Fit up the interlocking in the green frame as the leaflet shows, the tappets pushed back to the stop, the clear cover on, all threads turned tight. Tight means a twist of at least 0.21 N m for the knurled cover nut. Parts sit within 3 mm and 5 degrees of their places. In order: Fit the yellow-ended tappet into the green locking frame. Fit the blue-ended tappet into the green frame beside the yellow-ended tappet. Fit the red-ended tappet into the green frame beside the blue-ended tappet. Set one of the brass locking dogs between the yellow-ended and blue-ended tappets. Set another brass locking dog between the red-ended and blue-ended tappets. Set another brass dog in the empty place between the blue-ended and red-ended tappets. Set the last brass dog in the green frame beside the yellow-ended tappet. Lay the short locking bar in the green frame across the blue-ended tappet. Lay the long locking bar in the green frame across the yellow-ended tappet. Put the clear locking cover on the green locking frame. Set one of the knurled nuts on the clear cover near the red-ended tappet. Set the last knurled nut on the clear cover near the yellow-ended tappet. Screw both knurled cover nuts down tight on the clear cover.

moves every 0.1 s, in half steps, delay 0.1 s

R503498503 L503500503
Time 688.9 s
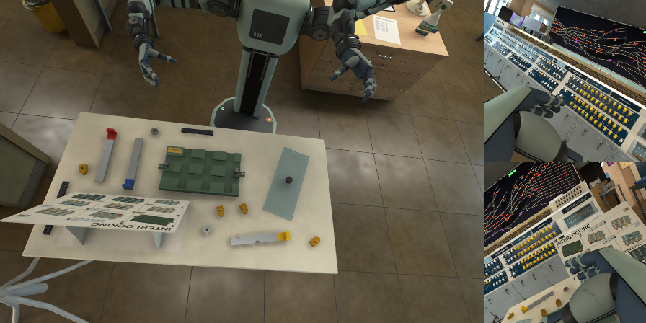C565 R456654395589512456456500410080t513490603i518589604m503590605r489590602e424665508 L585611359451517415415510551081t513510603i518411604m503411605r489410602e636595449

B503500503
B510499511
B521498522
L502502493 B531498532
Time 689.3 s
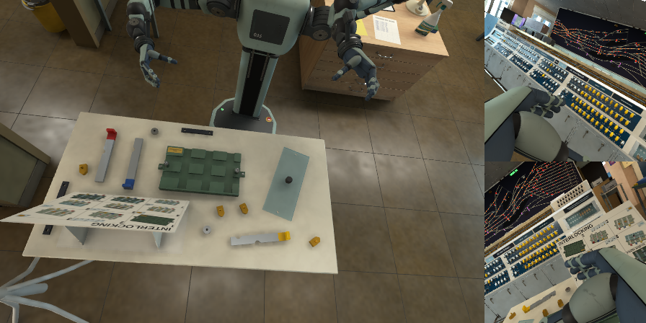C565 R458654390590512459459499409080t513490603i518589604m503590605r489590602e423665500 L589611358454517413413510548081t513510603i518411604m503411605r489410602e636595447

B541498541
B548497549
B553497555
B556498558
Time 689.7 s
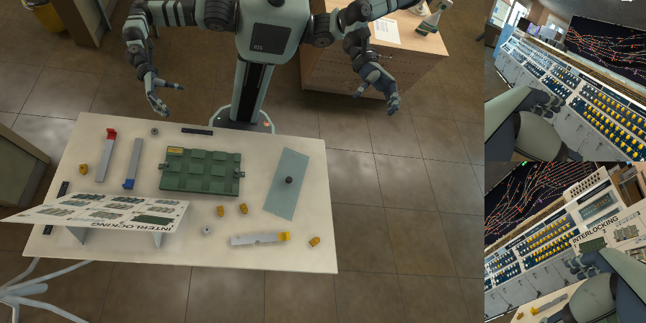C565 R469654362594512470469500405080t513490603i518589604m503590605r489590602e421665475 L602611345464517408408510538081t513510603i518411604m503411605r489410602e639595442

B557498559
B556497558
B552497554
B547498549
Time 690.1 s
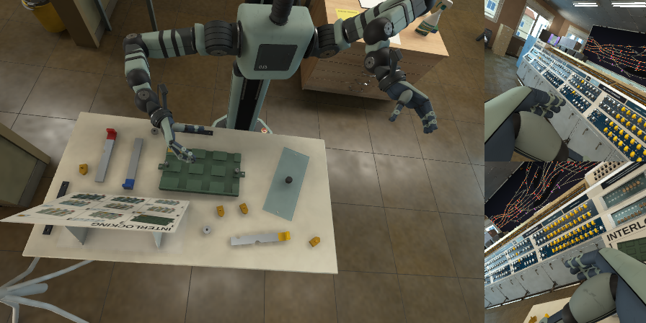C565 R490655327598512486486500401080t513490603i518589604m503590605r489590602e424665430 L625611333480517404403510522081t513510603i518411604m503411605r489410602e644595435

R500496506 B541498542
B532498533
B522498523
B511499512
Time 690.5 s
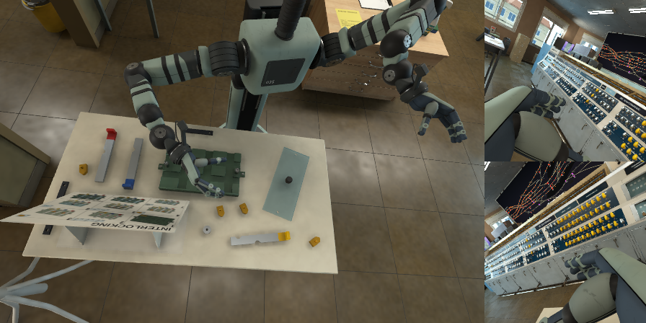C565 R508655305599513498498500400080t513490603i518589604m503590605r489590602e431665397 L641611326491517402401510511081t513510603i518411604m503411605r489410602e649595430

hold
hold
hold
hold
